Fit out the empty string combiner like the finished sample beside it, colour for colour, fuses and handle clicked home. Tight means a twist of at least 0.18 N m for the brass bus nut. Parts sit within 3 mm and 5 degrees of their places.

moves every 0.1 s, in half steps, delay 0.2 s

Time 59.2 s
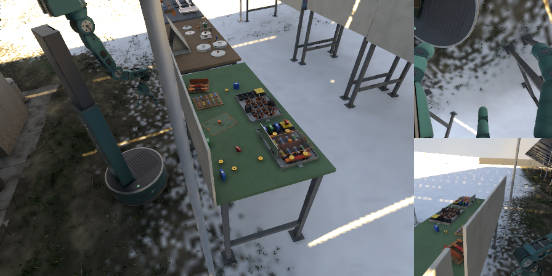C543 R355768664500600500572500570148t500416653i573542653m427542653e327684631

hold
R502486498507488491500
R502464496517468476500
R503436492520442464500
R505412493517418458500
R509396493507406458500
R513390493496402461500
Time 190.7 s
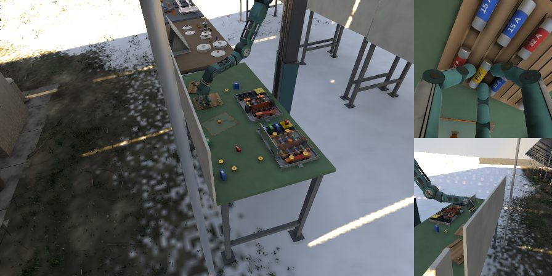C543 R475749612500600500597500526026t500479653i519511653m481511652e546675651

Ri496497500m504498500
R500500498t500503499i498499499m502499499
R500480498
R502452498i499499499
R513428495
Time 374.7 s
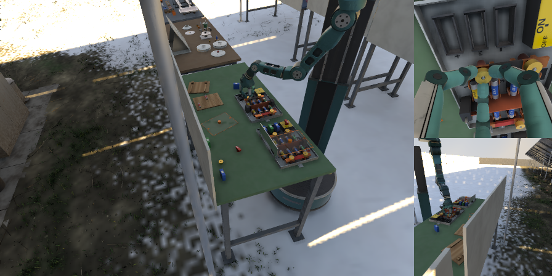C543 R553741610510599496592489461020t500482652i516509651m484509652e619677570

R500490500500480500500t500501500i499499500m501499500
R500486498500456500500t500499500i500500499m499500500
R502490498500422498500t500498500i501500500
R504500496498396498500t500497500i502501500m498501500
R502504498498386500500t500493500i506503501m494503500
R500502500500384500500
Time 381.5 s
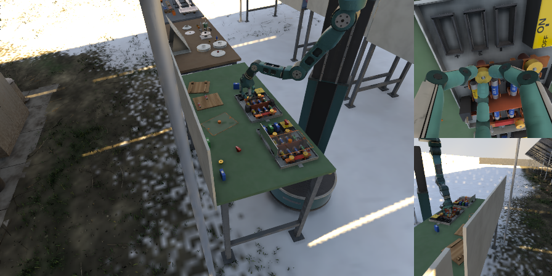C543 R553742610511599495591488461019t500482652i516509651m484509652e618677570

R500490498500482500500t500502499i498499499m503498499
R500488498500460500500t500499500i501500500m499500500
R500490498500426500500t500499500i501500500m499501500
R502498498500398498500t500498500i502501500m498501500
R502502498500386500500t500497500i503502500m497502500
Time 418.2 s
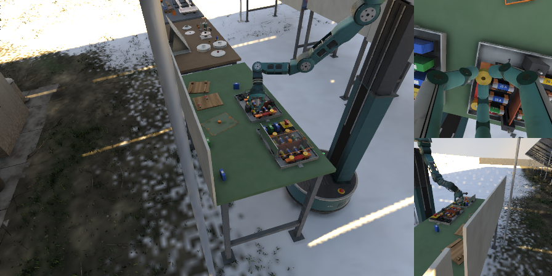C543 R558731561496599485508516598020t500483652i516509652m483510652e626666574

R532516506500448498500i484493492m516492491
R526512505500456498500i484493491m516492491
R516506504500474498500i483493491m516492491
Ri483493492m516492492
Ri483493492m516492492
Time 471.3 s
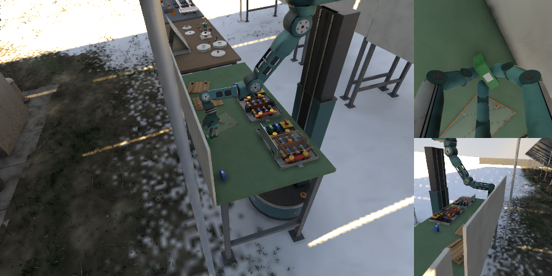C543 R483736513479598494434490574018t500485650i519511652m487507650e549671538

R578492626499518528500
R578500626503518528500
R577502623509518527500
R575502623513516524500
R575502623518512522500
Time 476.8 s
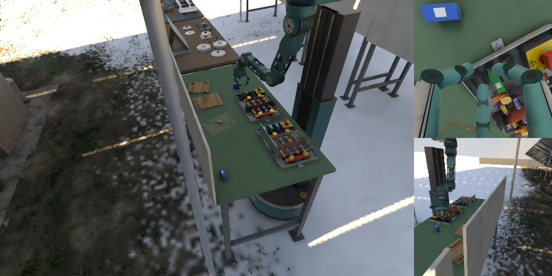C543 R543734637512599500576491436033t500475653i521512652m479512653e583682567

R484500549497406512500
R484502549495412509500
R482504548495424507500
R485504543495440506500
R488504533496456504500
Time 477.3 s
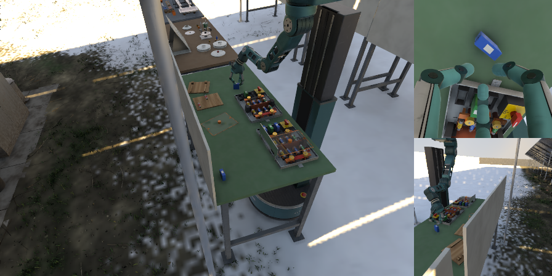C543 R538735651502600502599498510033t500475653i521512652m479512653e579672588

R494500519498474502500
hold
hold
hold
R500502498
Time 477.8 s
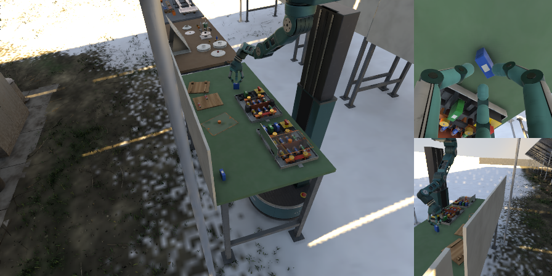C543 R536735658499600500593501537033t500475653i521512652m479512653e574656605

hold
hold
R500502498
R500502498
hold
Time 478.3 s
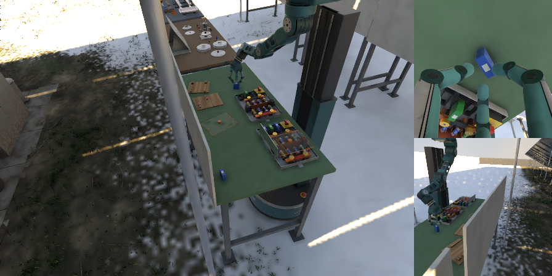C543 R536736657500600500593500537033t500475653i521512652m479512653e574657605

hold
hold
Rt500498500i502501500m499501500
hold
hold
hold
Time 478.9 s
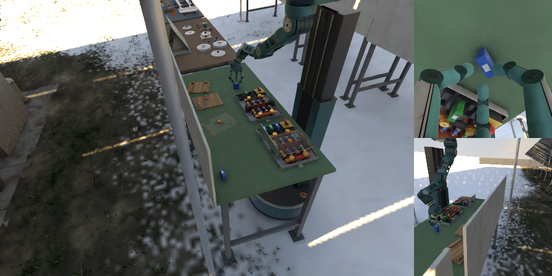C543 R536736657500600500593500537035t500474653i522513652m478513653e574657605

R500506500
R500522502502500498500
R500534502504502498500
R500536500508502501500
R500528500508502503500
R500514498
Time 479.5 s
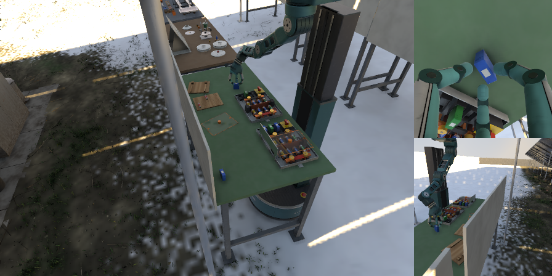C543 R536741657500600502593499536036t500473653i523513652m477513653e573654607

R500502500502500500500
R500500500
hold
hold
Rt500506499i496498500m505497499
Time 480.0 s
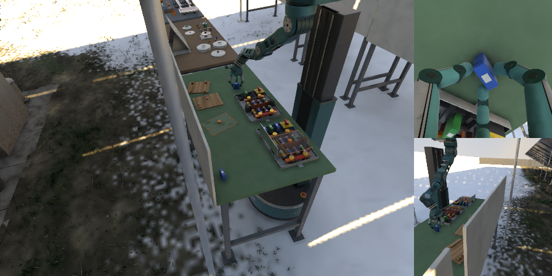C543 R536744657500600505593499536036t500473653i523513652m477513653e573655606

hold
Rt500506500i496498500m505497500
Rt500504500i496497500m504498500
Rt500501500i497498499m503498499
Rt500506497i491495495m508495495
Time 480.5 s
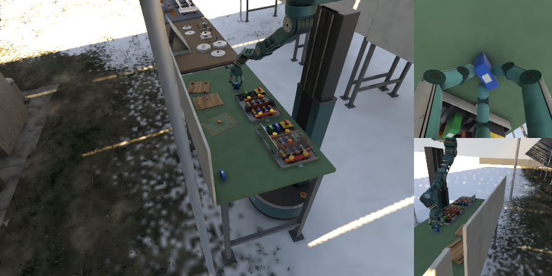C543 R536744657500600505593499536026t500480653i520511653m482510653e573655606

Rt500510495i485491492m514492492
Rt500511494i484491491m514492492
hold
hold
R500492500500504500500t500506497
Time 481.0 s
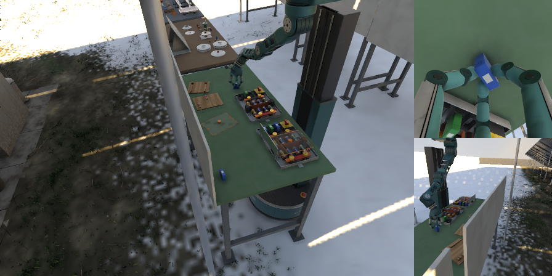C543 R536744657500600505593499536018t500485650i519511652m487507650e573655606

R500474498500510500500
R503458494500514500500
R510454485500520500500
R521458472498534500500
R528462463498544500500
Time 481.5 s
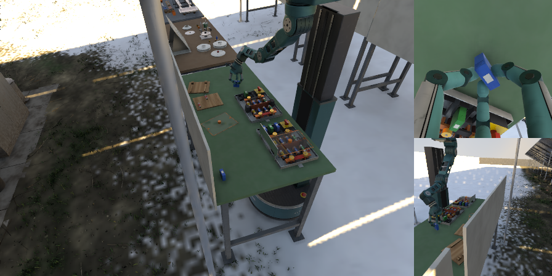C543 R536738657500600505596499528017t500485649i519511652m488507650e575662601

R531462457498550500500
R541470444498564500500
R555484428498580500500
R564498413498588502500
R564506411498586502500
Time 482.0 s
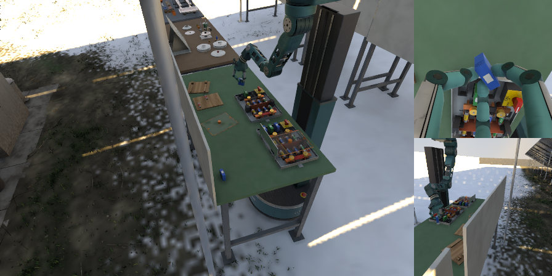C543 R545729645501600502598499482017t500485649i519511652m488507650e583676582

R553518425498568502500
R536530450498546502500
R519526476500524500500
R507512493500510500500
R500502500
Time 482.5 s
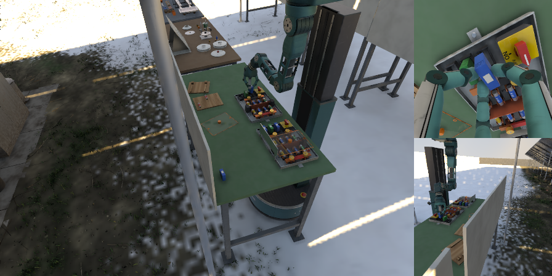C543 R558733627500600500572500430017t500485649i519511652m488507650e593685554

hold
hold
hold
hold
R500498500
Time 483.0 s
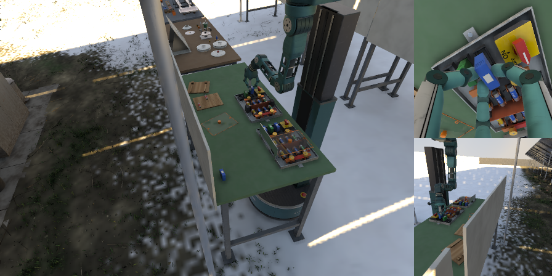C543 R558734626500600500570500429017t500485649i519511652m488507650e594685552

hold
hold
R496510500499502490500
R494522499500504482500
R494526499502504484500
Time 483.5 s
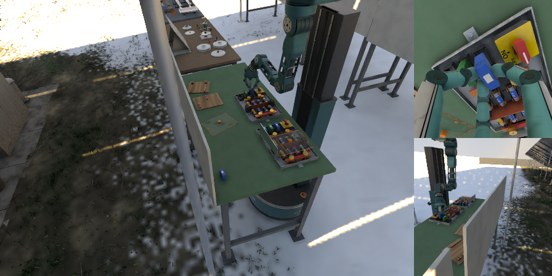C543 R558734626500600500570500429017t500485649i519511652m488507650e594685552

R496526500
R500526500
R502526500
R502516500
hold
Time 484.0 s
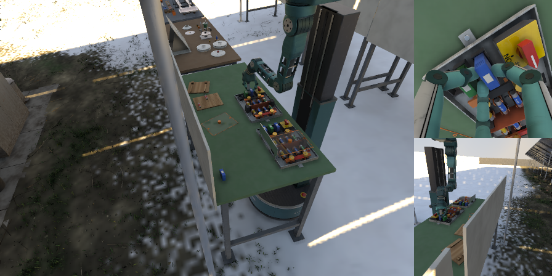C543 R558741626509600500568494427017t500485649i519511652m488507650e592685554

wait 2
Rt500502499i488493494m505497497
Rt500495502i496497498m497502501
Rt500491503i501501500m492505503
Rt500491503m491505503
Rt500492502i501501500m491505502
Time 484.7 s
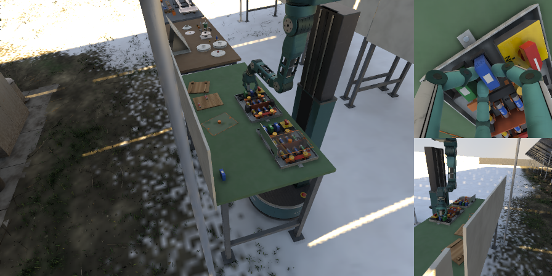C543 R558742626509600500568494427019t500484650i520511652m487507650e592685553

R498496500t500497501m496502501
R498472500t500499500m499500500
R497448492500494500500t500501500
R487448456500468502500
R473466414498436502500
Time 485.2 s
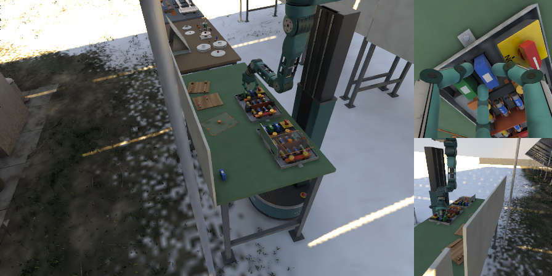C543 R558740626509600500568494427034t500474653i521512652m478513653e592685553

R468484390498412504500
R467492386498402504500
R468498394498398504500
R467500402496396504500
R464502411494396503500
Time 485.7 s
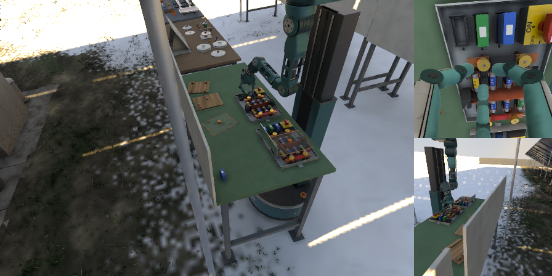C543 R551732606506600504597495475033t500475653i521512652m478513653e597686543

R461502419494396503500
R458502425494396503500
R456502427494396503500
R455500420499396508500
R458500413504396515500
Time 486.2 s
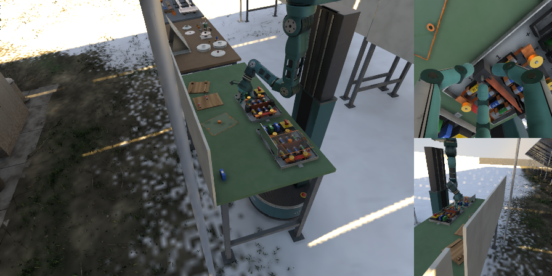C543 R542732584499600504578498562033t500475653i521512652m478513653e598686543

R465502403511398525500
R473502398518398532500
R483502399524400535500
R491502406526402533500
R497502417529402531500
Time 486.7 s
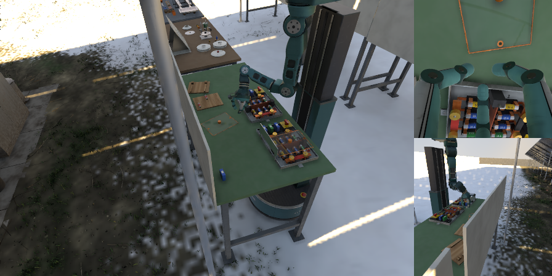C543 R531732561479598505498494600033t500475653i521512652m478513653e599686543

R500500430533404528500
R497500437536404524500
R492502443538404522500
R490502447540406521500
R486500450542406519500
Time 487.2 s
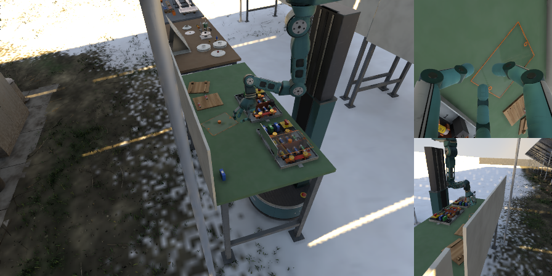C543 R529732542453588502434463565033t500475653i521512652m478513653e609685543

R483500452543406515500
R483500452543406511500
R483500452545408507500
R482498450548408503500
R482498448551410498500
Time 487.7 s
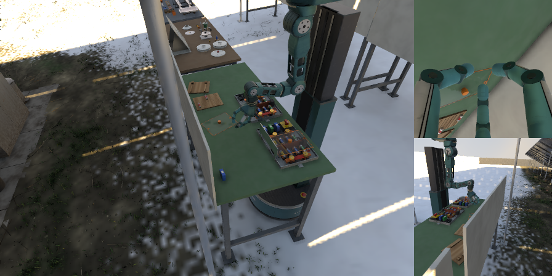C543 R526732528443581488421442479033t500475653i521512652m478513653e607685548

R480498443553410492500
R477500437554412484500
R474500427557412478500
R470498414558416468500
R467498404557420462500
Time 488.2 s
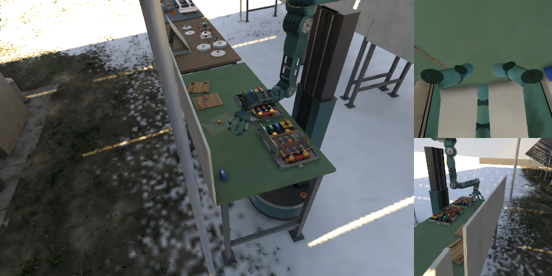C543 R520732512461591485476475406033t500475653i521512652m478513653e592686542

R467498402545416473500
R470500406528408485500
R476502413513402495500
R475500415502400500500
R474500412498398504500
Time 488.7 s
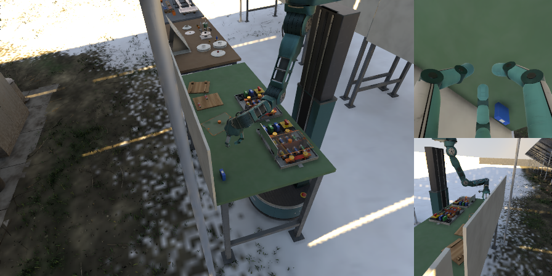C543 R513732489486599508550514414033t500475653i521512652m478513653e574679519

R468502406495396506500
R466506395495398506500
R464510391496404504500
R468518408494422503500
R477522435494444501500
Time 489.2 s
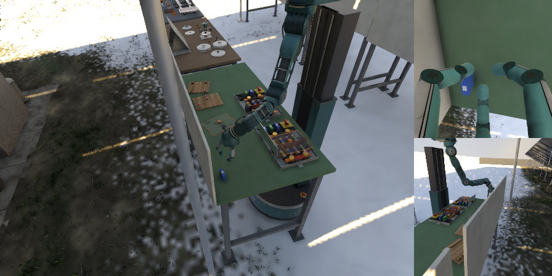C543 R505732464483598496598517487033t500475653i521512652m478513653e573678516

R488518466494470501500
hold
hold
R502500502
hold
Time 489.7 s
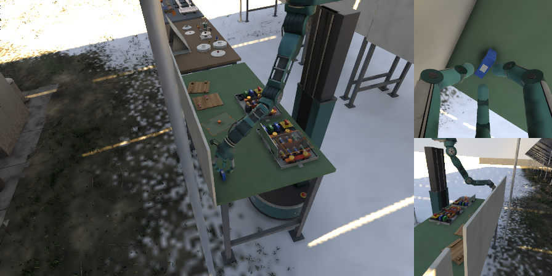C543 R500736449485598486594519529033t500475653i521512652m478513653e568674512

hold
R500518500t500498500i502501500m499501500
R502534500
R502540500
R502534498
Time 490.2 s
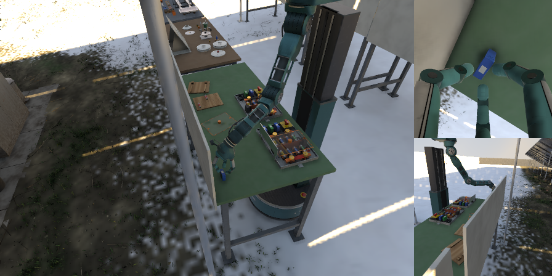C543 R500738449485598486594519528034t500474653i522513652m478513653e568674512

R500520500
hold
hold
hold
hold
Rt500504500i498499500m503498500
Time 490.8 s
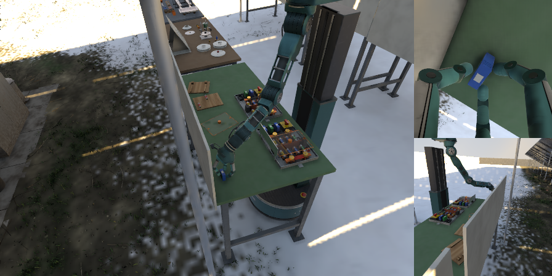C543 R500744449485598485594519528036t500473653i523513652m477513653e567673511

Rt500506500i496498500m505497500
Rt500506500
Rt500505500i496498500m505497500
Rt500501499i496498500m501499499
Rt500504498i497498499m504498498
Rt500510496i491495496m510494495
